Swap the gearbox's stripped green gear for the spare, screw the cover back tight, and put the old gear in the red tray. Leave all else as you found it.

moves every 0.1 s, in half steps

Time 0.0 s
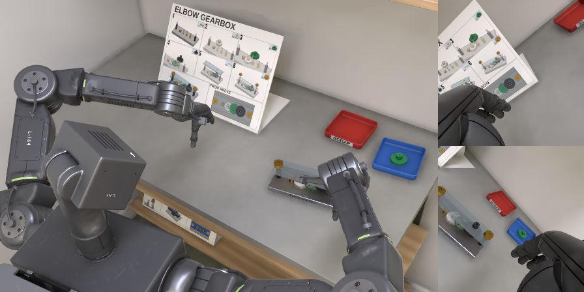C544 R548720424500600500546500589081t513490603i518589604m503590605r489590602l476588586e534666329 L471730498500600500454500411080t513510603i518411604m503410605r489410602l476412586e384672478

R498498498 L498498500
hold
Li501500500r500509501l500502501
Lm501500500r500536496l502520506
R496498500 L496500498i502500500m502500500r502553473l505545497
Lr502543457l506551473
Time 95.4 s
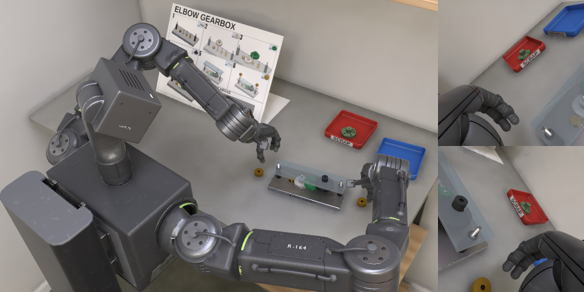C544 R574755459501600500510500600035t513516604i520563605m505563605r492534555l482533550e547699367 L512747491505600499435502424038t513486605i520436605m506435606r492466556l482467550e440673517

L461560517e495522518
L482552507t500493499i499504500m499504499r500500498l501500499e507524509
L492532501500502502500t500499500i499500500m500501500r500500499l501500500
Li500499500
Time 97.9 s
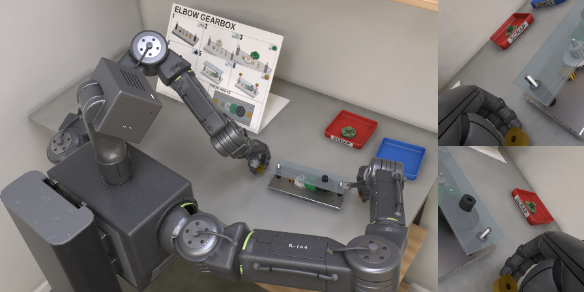C544 R571757460500600500510500600019t513523604i520554605m506555605r492534551l482533546e547700368 L507762493500600500432500426018t513476604i520445605m505445605r492467551l482466546e441679519

R477428511498480500500 L498434500r500500498l500500498
R475454512498470500500 L506430496500498500500
R475476512500462500500t503521493r500501498l500501499 L515434491500494500500
R473490512500458500500 L525452486500486500500i499507498r500499498l500499499e518478471
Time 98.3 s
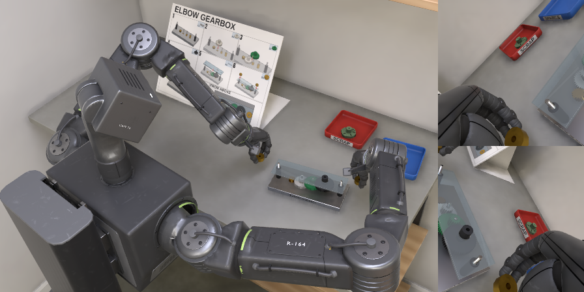C544 R568747462500600500493500600018t512523604i520554605m506555605r492534549l482533544e547697369 L508750493500600500433500425018t513476604i520445605m505445605r492467549l482466544e439673518

R471496512500456500500 L531472482500478500500e535480458
R469500514500456502500 L535490480500474500500e545490453
R469500514500458502500 L537498480500474500500t501485496m500508497r500499499l500499499
R469502516500460500500r500501499l500501499 L535500482500478498500t501483495i499508498m500509497
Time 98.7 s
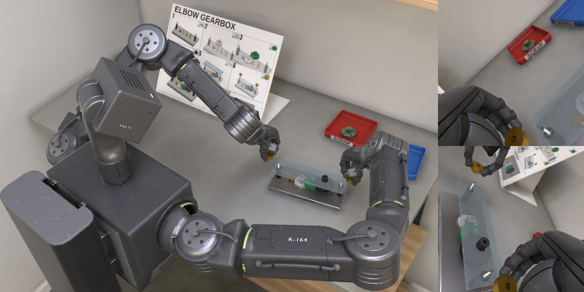C544 R563747464499600499466500594018t513523604i520554605m506555605r492535548l482534544e549698374 L515747489500600500445500416018t513476604i520445605m505445605r492465548l482465543e446671511

R469500514502462500500 L531502484500482498500t501481494i499509497m500510496r500499499e538526476
R475500510500470500500 L523500487500488498500i498510497r500499499e529528488
R482500507500478500500 L513500491500490500500e520528497
L504500496t501484495i499508498m500509497
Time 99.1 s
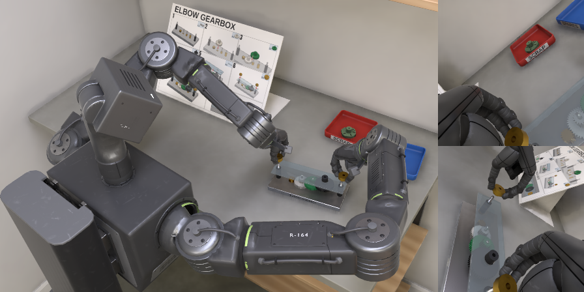C544 R559747467500600500448500585018t513523604i520554605m506555605r492536547l482535543e550698378 L520747487500600500453500412018t512476604i520445605m505446605r492464547l482464543e451675508

L500500498t501487496i499506498m501507497
hold
hold
hold
